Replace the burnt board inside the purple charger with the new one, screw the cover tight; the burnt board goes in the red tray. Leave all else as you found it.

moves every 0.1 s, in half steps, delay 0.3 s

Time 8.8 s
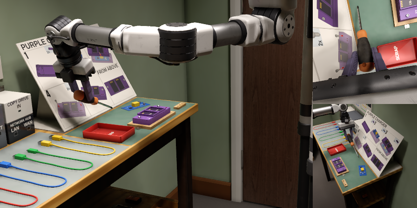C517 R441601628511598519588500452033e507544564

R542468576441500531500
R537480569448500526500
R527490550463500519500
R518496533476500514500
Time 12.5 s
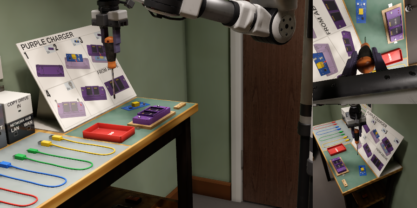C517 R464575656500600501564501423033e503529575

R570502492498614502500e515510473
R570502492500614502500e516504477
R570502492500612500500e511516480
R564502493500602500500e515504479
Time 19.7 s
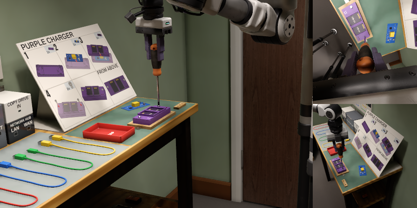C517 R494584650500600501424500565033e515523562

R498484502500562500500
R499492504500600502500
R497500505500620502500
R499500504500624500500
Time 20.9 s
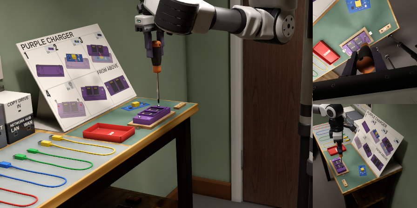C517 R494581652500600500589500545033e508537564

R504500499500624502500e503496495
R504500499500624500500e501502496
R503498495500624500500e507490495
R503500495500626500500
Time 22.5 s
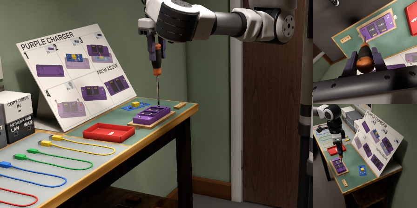C517 R495583651499600501439500421033e508541562

R499504504500376498500
R499504504500376498500e509466503
R497504505500376500500
R496504503500376500500
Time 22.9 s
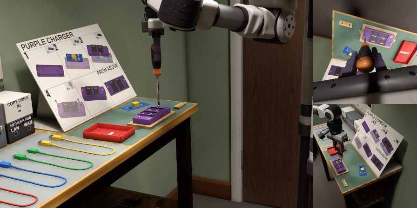C517 R496583651499600500518500402033e511532563

R494504503500376498500e505478505
R494502501500376500500e503490504
R496500501500378500500e497502505
R496500499500376500500e502496500
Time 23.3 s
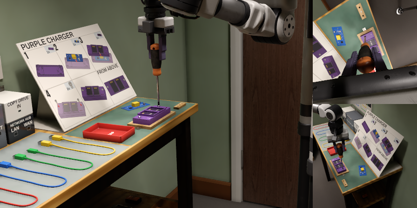C517 R495583652500600500587500451033e512525564

R496498499500376498500e500502498
R495498497500378498500e504494499
R497498496500380498500e502502498
R497498496500380500500e506494497
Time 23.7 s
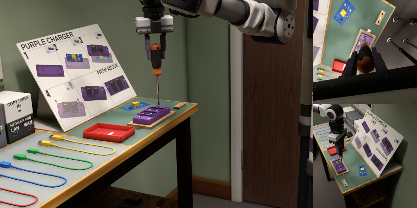C517 R494583652500600500593500536033e512525564

R499500496500380498500e501504496
R499502494500378498500e505498495
R499504494500378498500e503506493
R501504496500378498500e505498495
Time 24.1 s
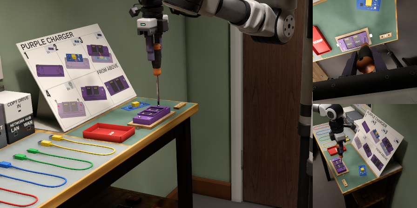C517 R493583651501600500534499594033e513525563

R503504495498378498500e506492497
R504504497498386498500e499510494
R502504498500428498500e495522495
R500504500500472500500
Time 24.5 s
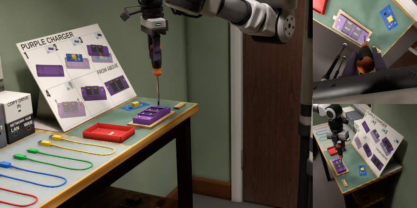C517 R494583650500600501441499581033e514524562

R500504500
hold
R500502500
R500494500500510500500
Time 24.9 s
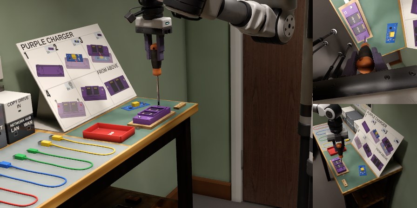C517 R494583650500600501424499565033e514527561

R500484500500524500500
R500484502500562500500
R499492504500600500500e477542506
R497498507500620502500e473552509
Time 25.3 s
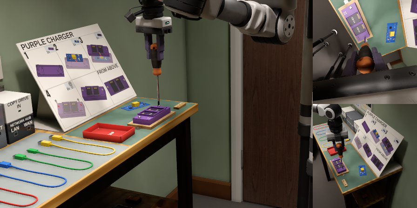C517 R494582650500600501429499571033e514527561

R497500505500622502500
R501500504500624502500e485528509
R501500504500624502500e493508507
R503500506500624500500e495498507
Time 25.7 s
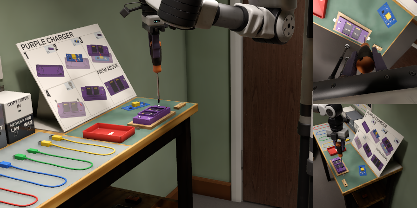C517 R493581651501600501500499600033e509536563

R503500506500624500500e497496505
R505500503500624502500e496504503
R504500501500624502500e500498500
R504500501500624500500e500500498
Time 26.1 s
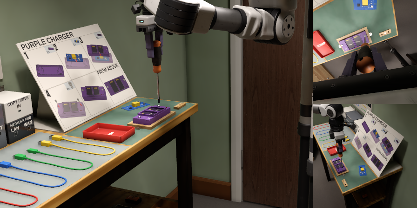C517 R494581652501600500577499563033e508537564

R504498499500624500500e504492497
R506500499500624500500
R506500497500624500500e504496497
R504500497500624500500e502502498
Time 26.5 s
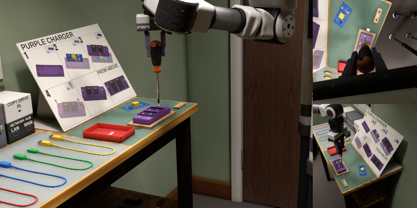C517 R495581652500600500598500480033e508537564

R503498495500624502500e507492495
R504500497500624502500e501508496
R501500496500624500500e505498493
R499500496500624500500e503502495
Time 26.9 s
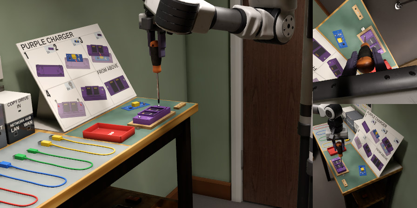C517 R496581652499600500546500411033e508537564

R499500496500622500500e505498493
R499502496500604502500e505498495
R497504496500580502500
R498512498500546500500
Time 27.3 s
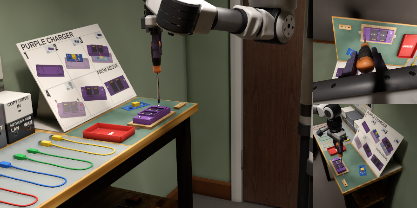C517 R496581651499600500461500408033e509538562

R500518500500510500500
R500514502500454500500
R502506502500408500500
R501506504500384498500e513450504
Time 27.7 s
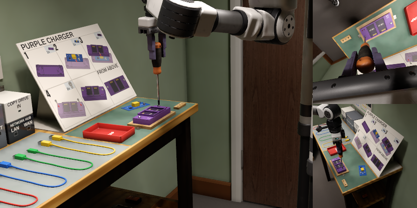C517 R495583650499600501431500428033e509540562

R501506504500378498500e509462505
R499506504500376498500
R499506504500376498500
R497506505500376498500
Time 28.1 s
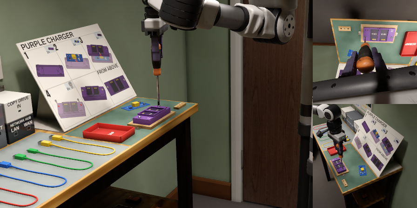C517 R496583651499600501496501400033e511532562

R497506505498376498500e501482506
R496504503500376498500e497498505
R496502501500376498500e494510501
R496502499500376498500e500498502
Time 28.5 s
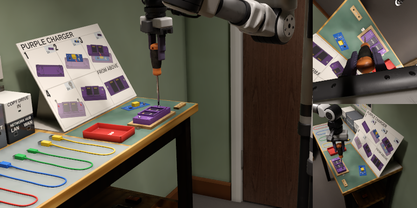C517 R495583652500600500574500433033e513525564

R496500499498378498500e498502500
R496498499498378498500e500494502
R497498496498378498500e498504498
R497498496500378498500e504494499
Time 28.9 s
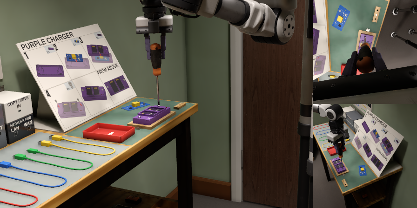C517 R494583652500600500599500514033e512525564

R497498496500378500500e503502495
R499500496500378498500e506496497
R499504494500378498500e501506496
R501504494500378498500e505498495
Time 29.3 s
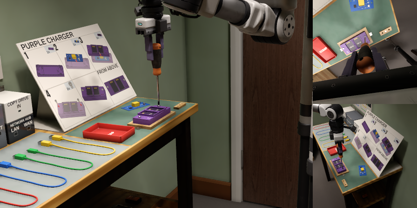C517 R493583652500600500553499585033e513525563

R501504496500378498500e501506496
R501506496498380498500e505496495
R502504498498388498500e506490497
R502504498500426498500
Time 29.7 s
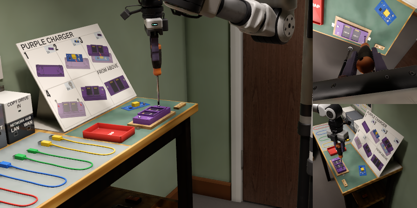C517 R494583651500600501469499595033e514526562

hold
hold
hold
R500494500500508500500
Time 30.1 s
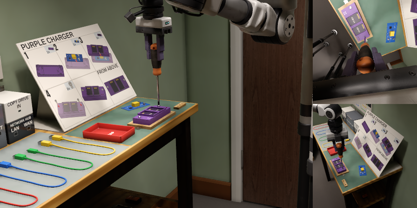C517 R494583650501600501424500566033e515524562

R500484500500522500500
R498484502500562500500
R499492504500600502500
R497500505500620502500e474552505
R499500504500624502500
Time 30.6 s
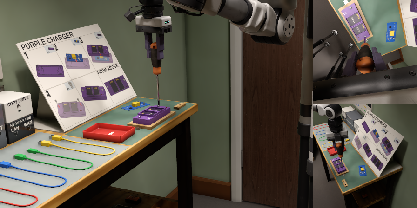C517 R494581650501600501432500574033e514525562

R501500504500624500500
R501500506500624500500e485524509
R501500506500624502500e491510508
R503500504500624502500e495504505
